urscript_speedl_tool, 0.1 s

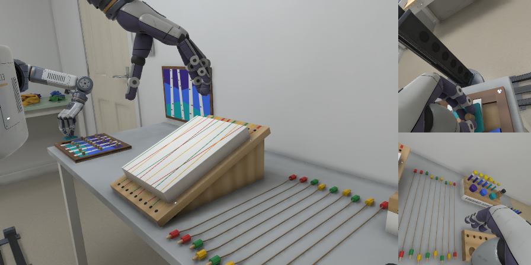R -56 65 511, 0 100 0, 97 0 24, 96, tips 15 -12 123, 21 106 124, 4 106 125, -13 107 122, -28 104 102. L -589 336 1317, -3 100 4, 50 -2 86, 6, tips 16 -35 125, 24 -56 125, 6 -55 126, -9 -41 64, -22 -39 58. Base. Camera 397, -1 27 96, 100 5 0

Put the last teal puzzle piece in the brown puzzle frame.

speedl(in_tool([0.000, 0.000, 0.000, 0.00, 0.00, 0.00]), a=5) # right
rq_move(0) # right
set_thumb([0.000, 0.000, 0.000]) # right
set_index([0.000, 0.000, 0.000]) # right
set_middle([0.000, 0.000, 0.000]) # right
set_ring([0.000, 0.000, 0.000]) # right
set_little([0.000, 0.000, 0.000]) # right
speedl(in_tool([0.036, 0.003, 0.005, -0.01, -0.02, 0.07]), a=5) # left
rq_move(250) # left
set_thumb([0.000, 0.000, 0.000]) # left
set_index([0.000, 0.000, 0.000]) # left
set_middle([0.000, 0.000, 0.000]) # left
set_ring([0.000, 0.000, 0.000]) # left
set_little([0.000, 0.000, 0.000]) # left
set_base([0.000, 0.000, 0.00])
